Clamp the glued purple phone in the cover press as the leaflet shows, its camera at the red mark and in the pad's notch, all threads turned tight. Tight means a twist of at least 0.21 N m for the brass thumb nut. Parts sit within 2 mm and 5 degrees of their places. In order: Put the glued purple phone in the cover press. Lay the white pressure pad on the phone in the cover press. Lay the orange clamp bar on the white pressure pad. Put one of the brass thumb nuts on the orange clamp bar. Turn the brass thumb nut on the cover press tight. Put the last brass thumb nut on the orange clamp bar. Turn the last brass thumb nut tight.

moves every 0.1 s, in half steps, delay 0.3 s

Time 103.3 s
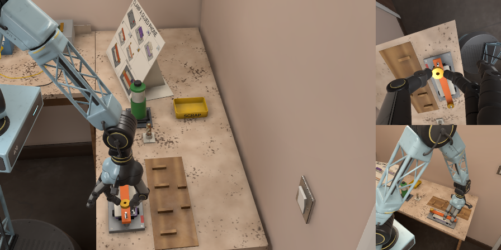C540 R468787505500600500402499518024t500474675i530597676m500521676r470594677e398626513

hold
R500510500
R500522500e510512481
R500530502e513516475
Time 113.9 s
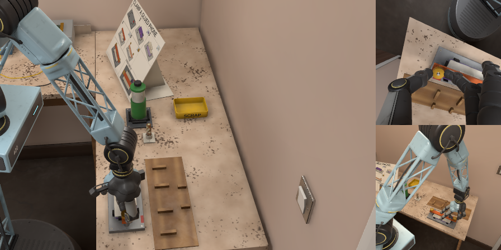C540 R468800505500600502462498593025t500475675i530605671m500523678r470607670e408632512

R500500500500612502500i500500499
R500500500498612502500t500510497i500499500
R500500500499612504500i500495503r500498500
R500500500501612504500i500494503r500498501e525502550
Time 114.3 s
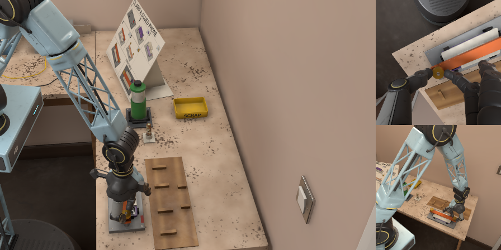C540 R468800505500600502543498590025t500475675i530601674m500523678r470600675e412630521

R500500500500612502500r500497501
R500500500498612502500
R500502500498612502500
R500502500500612502500i500499500r500498501
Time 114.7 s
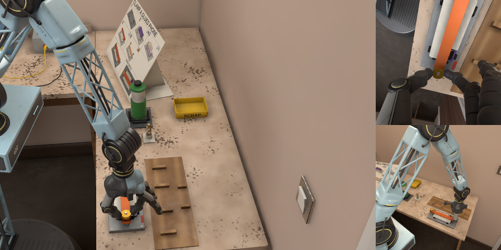C540 R468800505500600503598500518025t500475675i530597675m500522678r470598675e418630533

R498500500500610502500
R498500500498606502500
R498502502499606504500
R498502502501606504500
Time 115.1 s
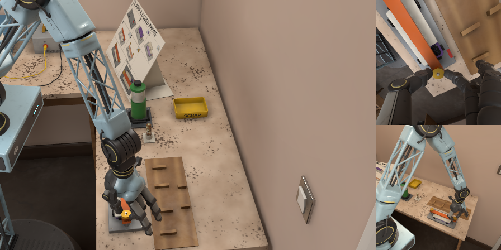C540 R468800505500600502585501448025t500475675i530595676m500522678r470595676e421631540

R500500500500606502500
R498500500500604502500
R498502502498602502500e526518554
R500502502498602502500
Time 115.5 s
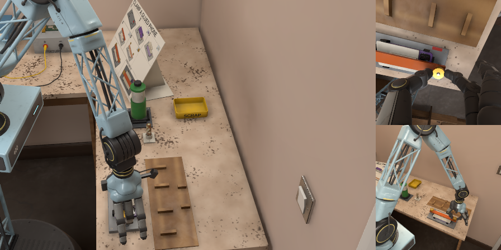C540 R468800505500600502513502401025t500475675i530595676m500523678r470594677e427634552

R500502502500602502500
R500502500500600502500
R500502500501598504500
R500502502500598502500
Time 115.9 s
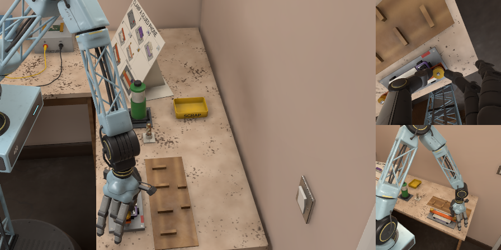C540 R468800505500600502440501420025t500475676i530595676m500523678r470594677e432637563

R498502502500598502500e523530552
R498502502500598502500
R500502502499596504500
R500502500498594502500
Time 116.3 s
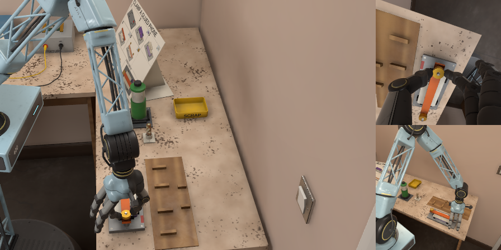C540 R468800505500600502404500472025t500475676i530595676m500523678r470594677e435641570

R500502500500570502500
R500502500500532500500
R500502500
hold
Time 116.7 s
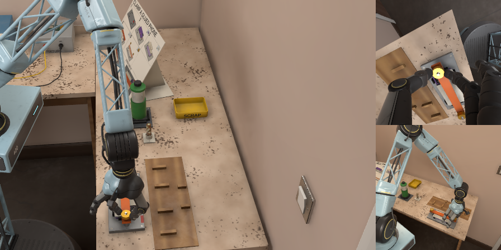C540 R468800505500600502409499542025t500475676i530595676m500523678r470594677e440648581

Rt500509497m500485495
R500500500t500504499m500493498
R500498500t500499500m500499500
R500496500m500501500
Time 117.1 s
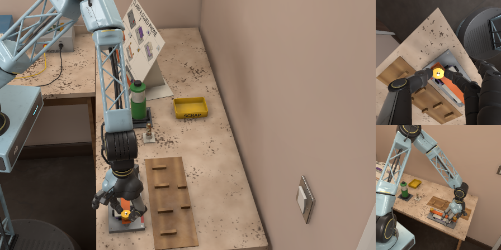C540 R468800505500600502416499554025t500475676i530595676m500523678r470594677e441650582

R500496500500496500500
R500496500500472500500t500499500m500501500
R500498500500438500500t500499500m500501500
R500498500502414498500t500495500i500504498m500505500r500504498e481472461
R500498500502404498500i500515492m500505499r500516491
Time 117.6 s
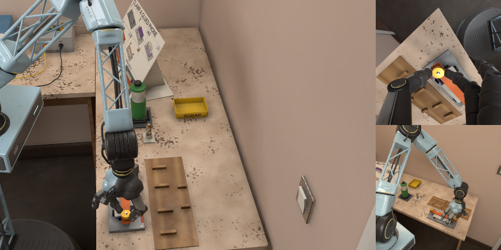C540 R468799505500600502415499553028t500473676i530595676m500524679r470594677e440649582

R500498500500402498500t500497500i500520489r500520488
R500500498500402498500i500520488m500501499r500519488
R500500500502402498500i500515489r500514490
R500500500502402498500i500510492r500510492
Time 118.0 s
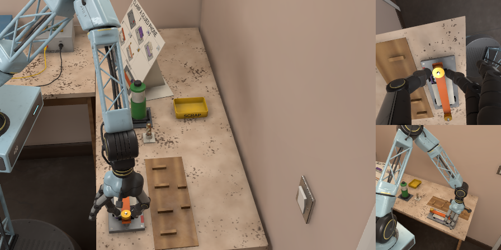C540 R468799505500600502400500490036t500469676i530603672m500528678r470602673e436642573

R498498500500400498500i500507494r500508494
R498498500500398498500
R500500500502398498500r500503498
R500500500502398498500r500501499
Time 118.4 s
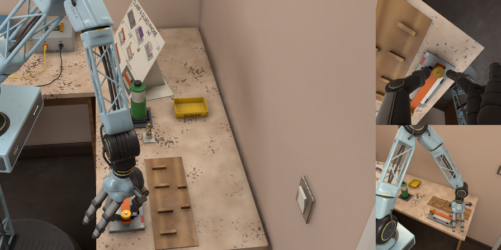C540 R468799505499600502433501426037t500469676i530621660m500529678r470620660e431637562

R500498500502396498500
R500498500500396498500
R500500500500394498500
R500500500502394498500
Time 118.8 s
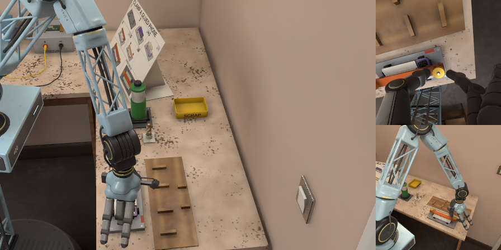C540 R468799505499600502493502400037t500469676i530624657m500529678r470624657e427634554

R500498500502394498500e481492457
R500500498502394498500
R500500500502394498500
R500500498502394498500
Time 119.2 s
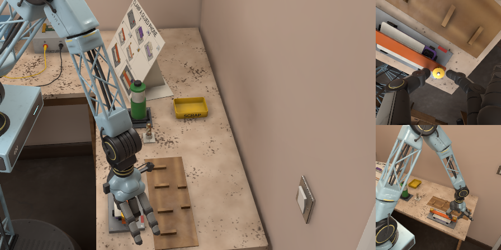C540 R468799506499600502566502425037t500469676i530624657m500529678r470625657e422631544

R498498498500392498500
R500500500500390498500
R500500502502388498500
R500500500502388498500
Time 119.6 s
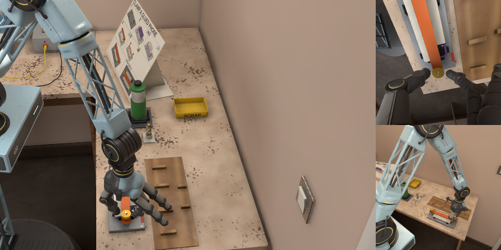C540 R468799505500600502600500504037t500469676i530624657m500529678r470625657e417630533

R500500498502390498500
R500500500500390498500
R500500500500388498500
R500500500502388498500e481504459
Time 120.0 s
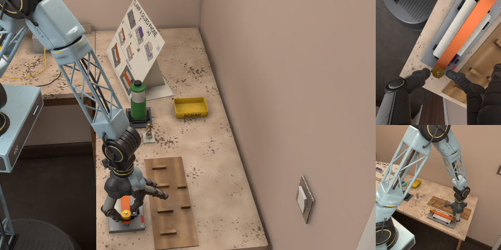C540 R468799505500600502564499577037t500469676i530624657m500529678r470625657e413630523

R500500500502388498500
R500500500502390498500
R500500500500392498500
R500502498500392498500t500501500
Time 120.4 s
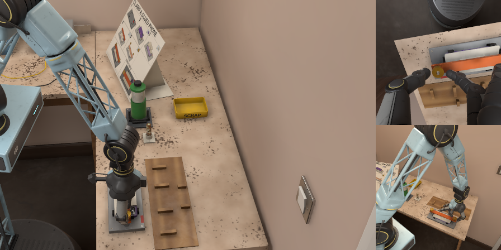C540 R468799506500600502486498599037t500469676i530624657m500529678r470625657e409631515

R500504500502392498500t500505500m500496500
R500504500502396498500t500508500m500493500
R500504500500428498500t500511500m500490500
R500504502500470500500t500502500m500498500
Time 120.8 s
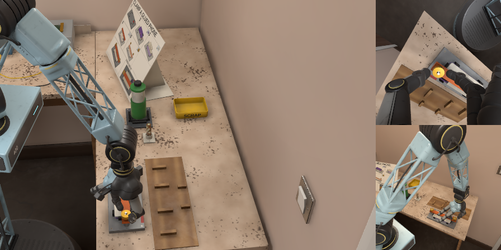C540 R468799506499600501424499566037t500469676i530624657m500529678r470625657e406632507

R500502502500496500500t500504499i500498502m500494498r500497503e495506485
R500502500500506500500t500506497i500494505m500488495r500493506e494506483
R500502500502512500500t500509497i500493506m500485495
R500500500500520500500t500510496i500492506m500485495r500492506
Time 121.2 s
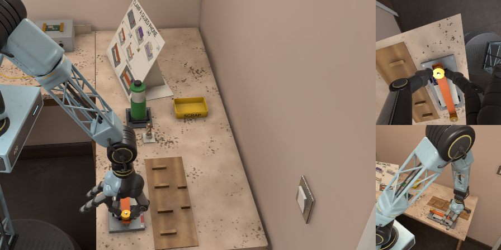C540 R469800506499600502402499518026t500475676i530624657m500525678r470625657e403635499

R500500500500546500500i500492506r500492506
R500500502500580502500i500492506r500492506
R500500500500602502500t500509497i500492505r500492505
R500500500498608502500i500492505r500492505
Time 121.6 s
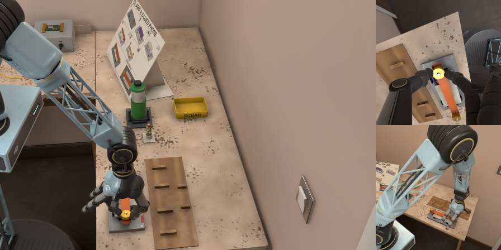C540 R468800505500600502403499526024t500476676i530618663m500523677r470618663e403636498

R500498502498608502500i500492505r500492505
R500498502500610502500i500492505r500492505
R500498500500612502500i500493504r500492505
R500498500498612502500
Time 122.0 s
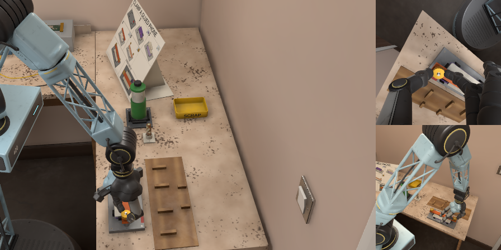C540 R468800505500600502441498581024t500476675i530608670m500523677r470608669e406633507

R500500502498612502500
R500498502500612502500
R500498500500612502500i500498501r500500499
R500498500500612502500
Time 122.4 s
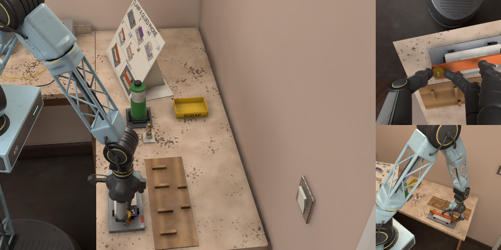C540 R468800505500600502519498598024t500476675i530600674m500523677r470599675e411631516

R500498500498612502500
R500498500498612502500r500497501
R500498500501612504500e523502552
R500498500500612502500
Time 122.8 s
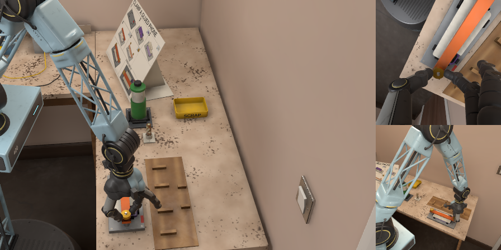C540 R468800505500600502586499551024t500475676i530598675m500522677r470598675e414630525

R500498500498612502500
R500498500498610502500
R500498500500608502500
R500498500500606502500
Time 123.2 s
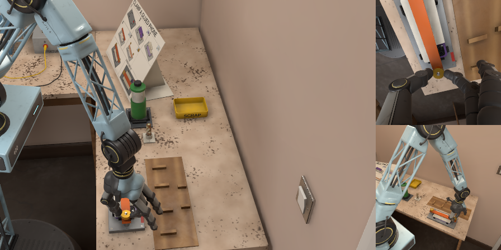C540 R468800505500600502596501471024t500475676i530598675m500523677r470595676e419631536

R500498500500606502500
R500498500498606502500
R500498500499608504500
R500498500501606504500
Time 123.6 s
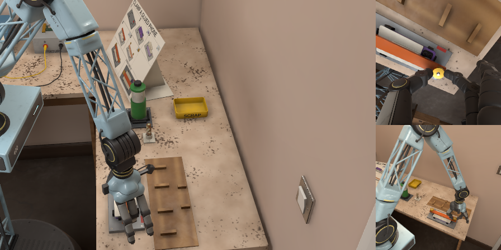C540 R468800505500600502536502407024t500475676i530598675m500523677r470595676e424632547

R500498500500604502500
R500498500498602502500
R500498500498602502500
R500498500498600502500
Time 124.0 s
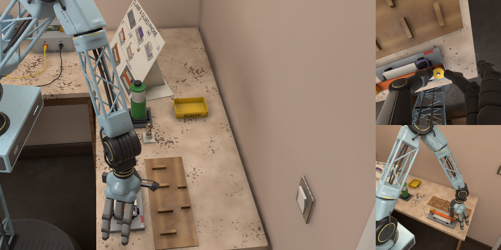C540 R468800505499600502468502405024t500476676i530598675m500523677r470595676e428635555

R498498500500598502500e524524554
R500498500500598502500
R500498500498598502500
R500498500498596502500
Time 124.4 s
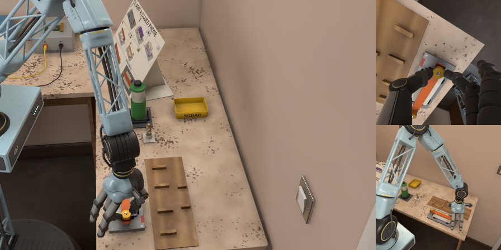C540 R468800505500600502408501462024t500476676i530598675m500523678r470595676e434640568

R500498502500594502500
R500498500500572502500
R500498500500536502500
hold
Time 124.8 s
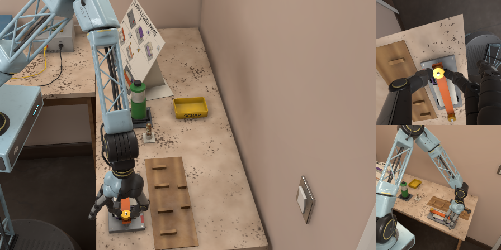C540 R468800505500600502405499532024t500476676i530598675m500523678r470595676e439646578

hold
R500496500t500507498m500489497
R500494500t500502499m500496499
R500492500500498500500t500499500m500501500
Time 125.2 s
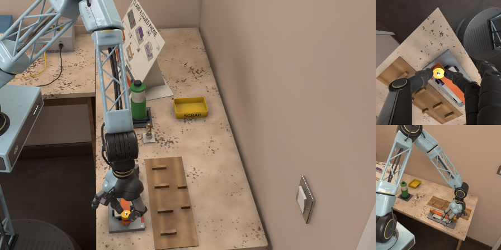C540 R468800505500600502416499555024t500476676i530598675m500523678r470595676e440648580

R498492500500490500500
R498496500500458498500t500499500
R500500500500426498500t500498500m500501500
R500500500500408498500t500496500m500503500
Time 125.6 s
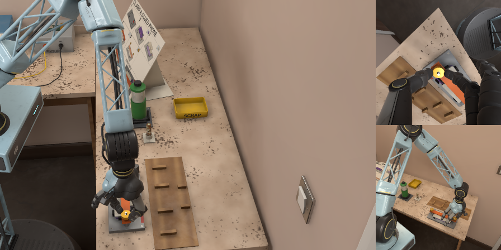C540 R468799505500600502416499554025t500475676i530598675m500524678r470595676e440648580

R500500502500402498500t500495500m500505500
R500500500500402498500i500508496m500504500r500508496
R500498498500402498500t500497500i500516491r500517491e481478457
R500498500502402498500i500516490r500517491
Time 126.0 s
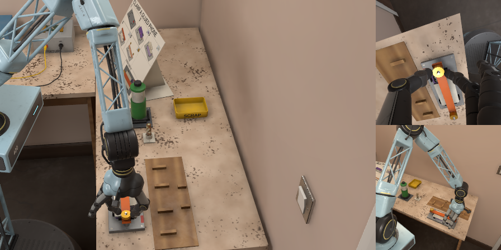C540 R468799505500600502400500501029t500473676i530598675m500525678r470595676e435641571

R500500502502402498500i500512492r500516490
R500500498500400498500r500514489
R500500498500398498500i500506495r500511491
R500498500500398498500i500505496r500508493
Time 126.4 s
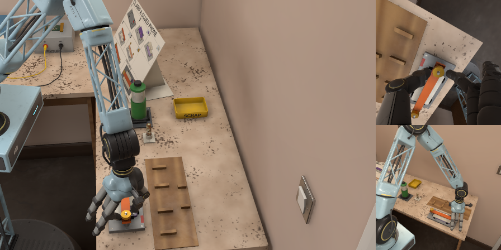C540 R468799505500600502419501441036t500469676i530612668m500529678r470609669e431637564

R500498500502398498500i500505496
R498500500502396498500i500506495
R498500500502394498500
R500500500500394498500i500505496
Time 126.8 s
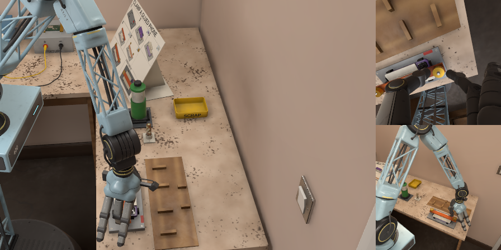C540 R468799505500600502481501402036t500469676i530615665m500529678r470622659e427634554

R500498500500394498500i500505496
R500500500502394498500
R500500498502392498500i500503497
R500500498500390498500
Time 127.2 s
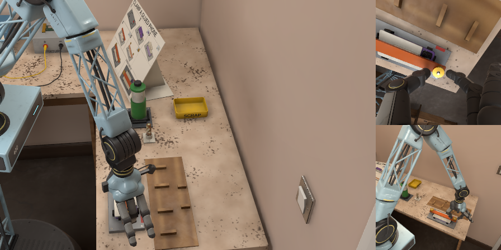C540 R468799505500600502556502417036t500469676i530620661m500529678r470624657e422631544

R500500500500390498500
R500500502502390498500i500504497
R500500500502388498500
R500500498500388498500i500502498e482502463
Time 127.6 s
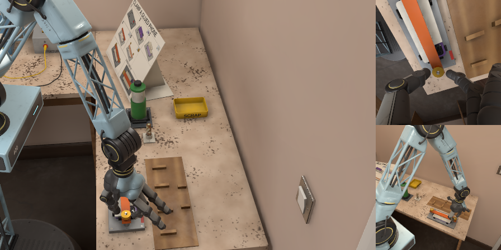C540 R468799505500600502599501484036t500469676i530622659m500529678r470624657e418630535

R500500500500388498500
R500500500502388498500
R500500498502388498500
R500500498500390498500
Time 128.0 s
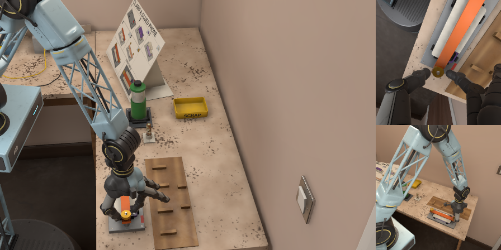C540 R468799505500600502578499562036t500469676i530625657m500529678r470624657e414630526

R500500502500390498500
R498500502500388498500
R500500498502390498500
R500502500502392498500
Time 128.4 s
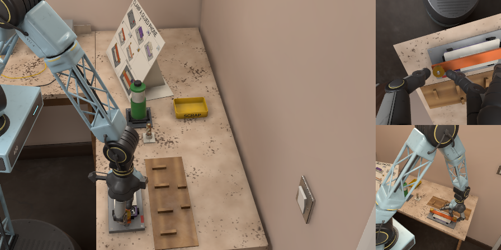C540 R468799505500600502496498600036t500469676i530624657m500529678r470624657e408631514

R500504500500394498500t500503500m500497500
R500504500500394498500t500506500m500494500e486516456
R500504500502408500500t500509500m500491500
R500504500500448500500t500501500m500499500
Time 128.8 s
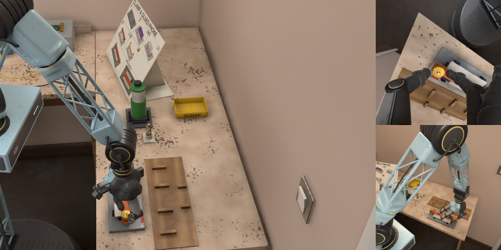C540 R468799505500600502431498573036t500469676i530624657m500529678r470624657e405633506

Rt500502499i500498502m500495498r500498502e494508481
R500502502500502500500t500505498i500493506m500490496r500494505
R500500498502508500500t500508497m500486495r500493506
R500500500500516500500i500492506r500492506e498500498
